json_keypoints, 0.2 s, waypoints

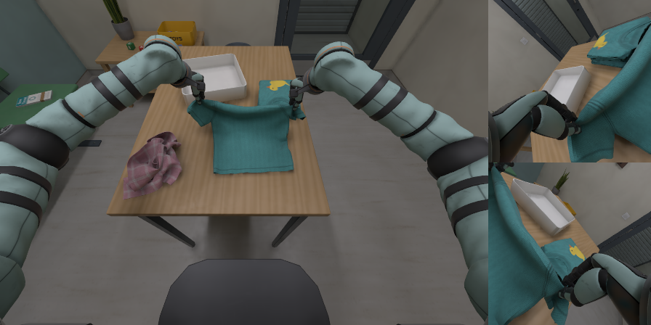R 621 -155 926, 0 0 -100, 98 20 0, 0, tips 12 29 105, 18 39 104, 3 39 106. L 644 143 928, 0 1 -100, -98 21 0, 0, tips 13 -32 105, 19 -43 106, 3 -40 105. Base. Head 0 48. Camera 157 0 1318, 54 0 -84, 0 -100 0
{"right": {"points": [620.5, -154.9, 1046.4, 610.7, -157.0, 926.4, 630.3, -153.1, 926.4], "thumb": [12.1, 29.4, 104.5], "index": [18.1, 39.1, 104.5], "middle": [3.4, 39.1, 106.0]}, "left": {"points": [643.7, 142.1, 1048.4, 634.1, 144.8, 928.4, 653.7, 140.6, 928.4], "thumb": [13.5, -32.1, 105.2], "index": [18.7, -42.6, 105.7], "middle": [3.3, -39.5, 105.0]}, "base": [0.0, 0.0, 0.000], "head": [0.001, 0.836]}

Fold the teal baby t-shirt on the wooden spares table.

{"right": {"points": [621.7, -155.0, 1033.6, 612.0, -157.1, 913.6, 631.6, -153.2, 913.6], "thumb": [17.4, 64.9, 84.5], "index": [13.8, 17.0, 90.5], "middle": [4.7, 26.2, 97.2]}, "left": {"points": [645.1, 142.1, 1034.7, 635.4, 144.7, 914.7, 655.0, 140.6, 914.7], "thumb": [18.3, -69.0, 82.6], "index": [13.8, -16.2, 90.5], "middle": [4.6, -28.5, 98.4]}}
